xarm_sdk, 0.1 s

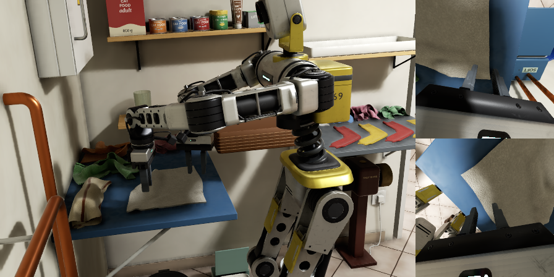R 337 -19 77, 0 0 -100, 94 -34 0, 33. L 495 59 77, 0 0 -100, 21 98 0, 32. Base. Camera 452 1213 588, -12 -94 -31, -99 14 -5
right.set_servo_cartesian([336.9, -19.0, 77.2, 179.9, 0.1, 69.9])
right.set_gripper_position(258)
left.set_servo_cartesian([495.1, 58.7, 77.3, 180.0, -0.2, 168.0])
left.set_gripper_position(251)
base.move(0.0, 0.0, 0.0)

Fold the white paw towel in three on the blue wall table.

right.set_servo_cartesian([337.4, 7.9, 76.6, 179.9, 0.0, 60.9])
left.set_servo_cartesian([516.9, 60.0, 75.9, 180.0, 0.0, 160.0])
base.move(0.1, 0.0, 0.0)
